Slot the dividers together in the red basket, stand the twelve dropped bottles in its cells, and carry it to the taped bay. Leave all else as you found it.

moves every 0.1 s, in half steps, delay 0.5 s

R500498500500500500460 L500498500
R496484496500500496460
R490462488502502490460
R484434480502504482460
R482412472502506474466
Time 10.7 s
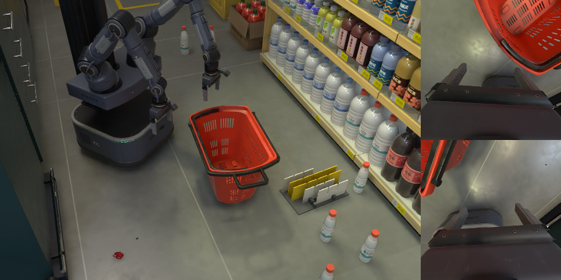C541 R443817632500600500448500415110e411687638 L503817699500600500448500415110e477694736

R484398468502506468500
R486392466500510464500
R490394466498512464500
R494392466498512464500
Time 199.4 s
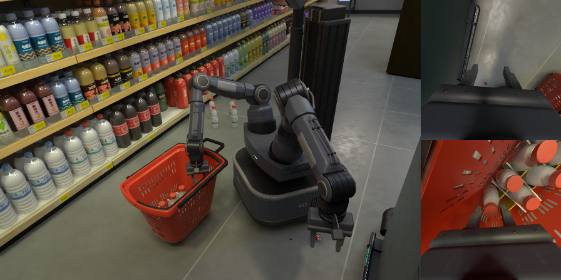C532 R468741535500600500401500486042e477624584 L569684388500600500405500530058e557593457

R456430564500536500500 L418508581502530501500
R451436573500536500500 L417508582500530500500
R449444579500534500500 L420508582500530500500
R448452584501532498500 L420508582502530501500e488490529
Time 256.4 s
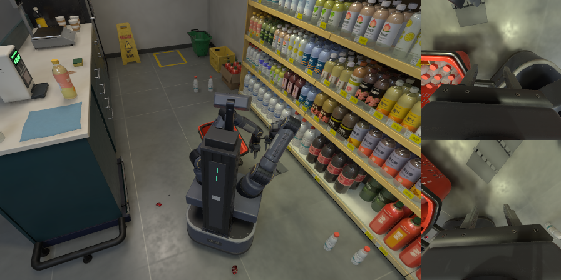C541 R618817575500600500595500469058e619708515 L584817562500600500522500402058e528708541

B500496493
B500493482
B500488473
B500483465
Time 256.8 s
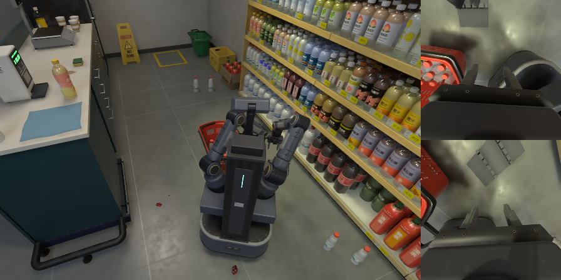C541 R624817580500600500598500483058e632708520 L591817562500600500535500406058e538708533

B500479457
B500475449
B500472441
B500468434
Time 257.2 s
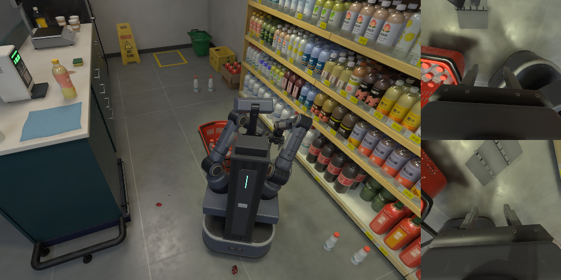C541 R626817579500600500599500483058e636708519 L593817561501600500535500406058e542708532

B500466429
B499463423
B498462419
B498460416
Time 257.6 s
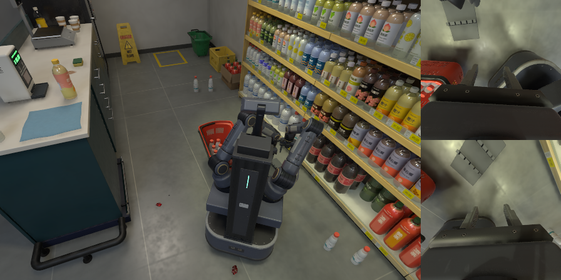C541 R648817567500600500596500470058e649708507 L614817553500600500523500403058e558708531

B499460415
B499458413
B499460416
B498459414
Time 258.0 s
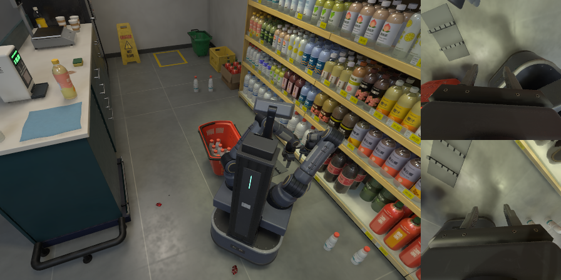C541 R679817542500600500588500452058e669708483 L643817536500600500503500400058e584708525

B499461418
B499462422
B499465426
B499467430
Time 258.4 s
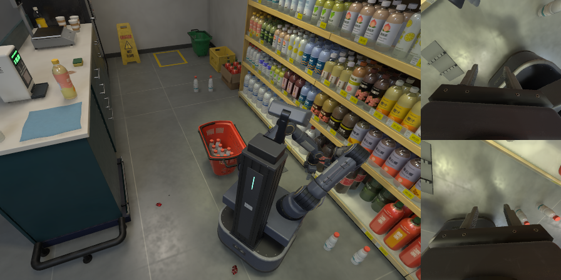C541 R706817509500600500575500434058e684708450 L669817511500600500481500402058e612708511

B500470437
B500474447
B500478453
B500482462
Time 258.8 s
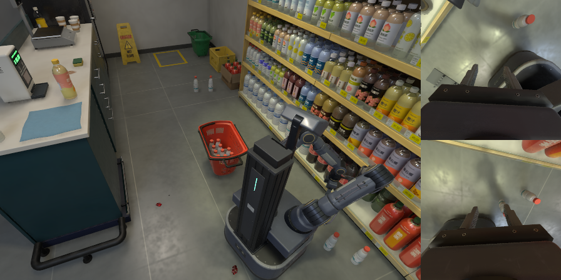C541 R727817467500600500558500418058e692708415 L691817477500600500459500409058e636708492

B500486471
B500490481
B500495490
hold
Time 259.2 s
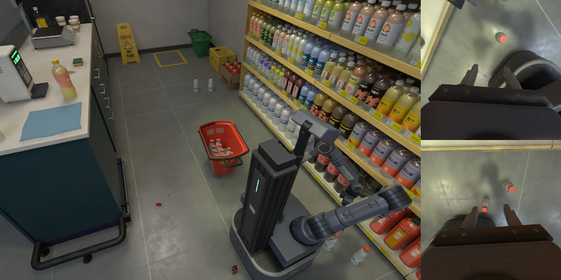C541 R736817426500600500539500408058e691708386 L704817444500600500440500420058e651708472

hold
hold
hold
R506522498 L498522502
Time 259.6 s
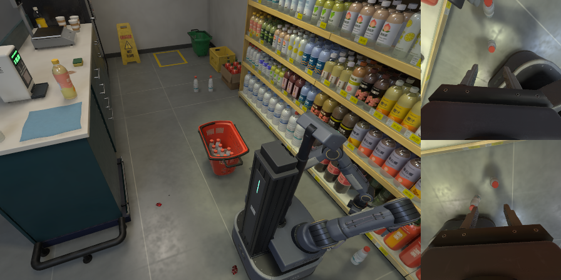C541 R738817410500600500531500405058e689708373 L707817430500600500434500425058e657708462

R514548496 L496550504
R522576494 L494580506
R526588492 L494592504
R522598494 L494600504
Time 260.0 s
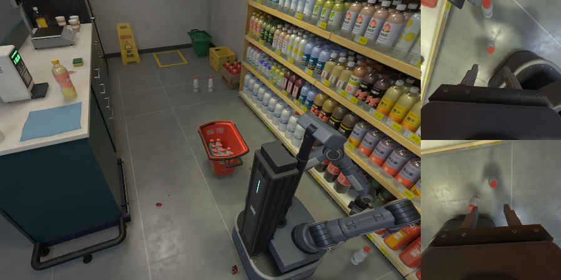C541 R738817408500600500530500405058e689708372 L707817428500600500433500426058e657708462

R514602496 L496602502
R508602498 L498602502
R502604498 L498604500
R500604500 L500602500
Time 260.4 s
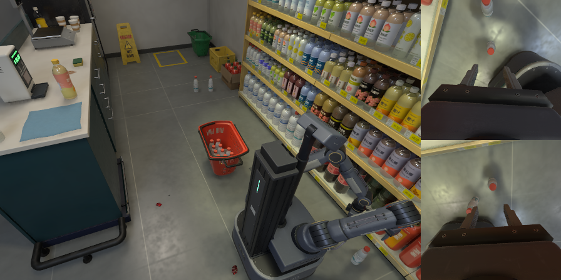C541 R740826407500600500530500405058e695713374 L707826429500600500433500426058e661712460

R500602500 L500600500
R500586502 L500586502
R498572500 L498572502500500500467
R500550500 L500550500
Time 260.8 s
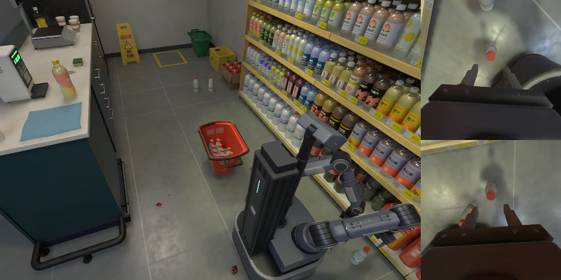C541 R744844406500600500530500405058e706726378 L706845429500600500433500426058e670724454

R500534500 L500534500
R500516500 L500516500
hold
hold
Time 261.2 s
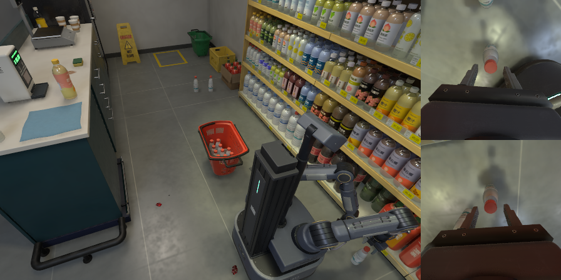C541 R744868406500600500530500405058e714741383 L706868429500600500433500426058e677740450

R500498500500500500467
L498504500
L498504500500500500490
hold
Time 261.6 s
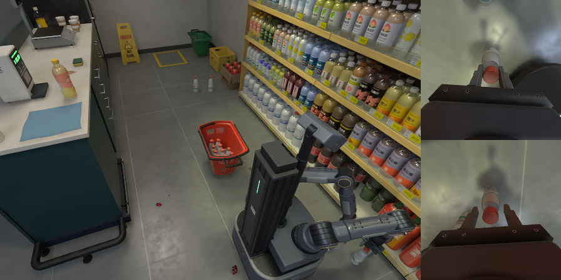C541 R744876406500600500530500405058e716748385 L706876429500600500433500426033e679746449

hold
hold
L498502500
R498494500 L498498500
R498490500 L498494500
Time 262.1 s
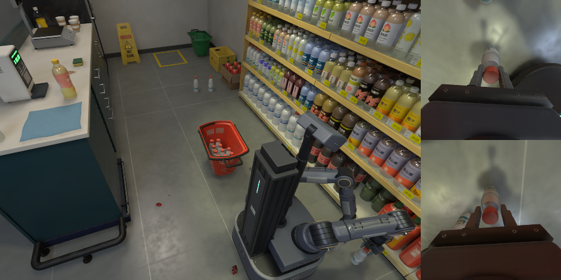C541 R744877406500600500530500405044e716748384 L706876429500600500433500426033e679746449

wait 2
R500498502
hold
R500498500500500500493 L498498500500500500504
hold
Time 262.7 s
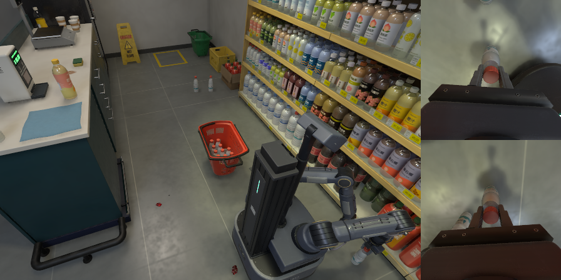C541 R744876406500600500530500405032e716747384 L706876429500600500433500426032e679746449

R500486500 L500484500
R500464502 L500458500
R500434502 L498428510500496498500
R500406500e474432478 L488404526500490498500
R500394500e468428472 L478404548500482500500
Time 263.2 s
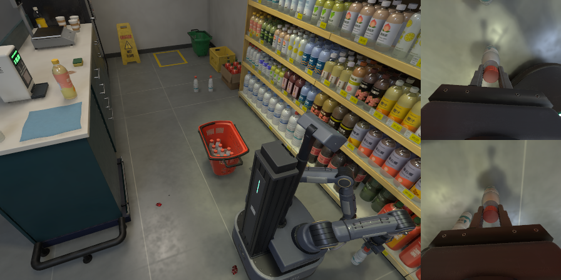C541 R744875406500600500530500405031e715747384 L706875429500600500433500426031e679746448

R500388500 L469414568500472500500
R500388502 L461428586500468500500
R500390500 L457436592500470500500
R500388500 L455440596500472502500
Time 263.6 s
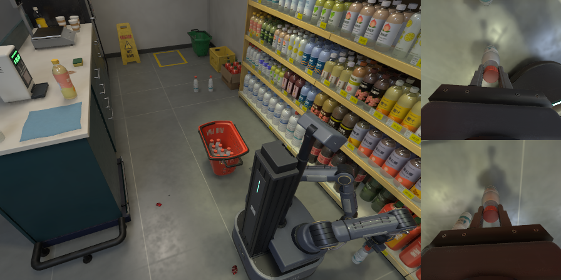C541 R744869406500600500530500405030e714741383 L706868430500600500434500425031e677739450

R500392500 L455448596500474500500
R500390502 L455450598500476500500
R500392502 L453454598500478500500
R500390500 L453456600502478500500
